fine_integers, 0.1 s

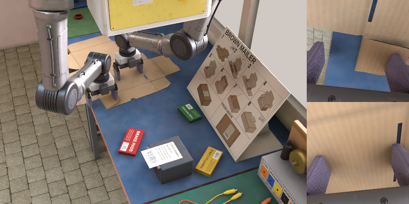R 391 -47 875, 0 0 -100, 14 -99 0, 94. L 252 107 885, 0 3 -100, 13 -99 -3, 94. Base. Camera -941 334 1916, 71 -26 -66, -35 -94 0
39132,-4740,87488,31343,2137,7,9359,25182,10706,88463,-31087,-2092,28,9355,0,0,0

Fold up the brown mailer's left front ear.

39035,-4893,86899,31358,2085,-5,9400,25563,11026,92162,-31054,-2092,20,9364,-3,0,0
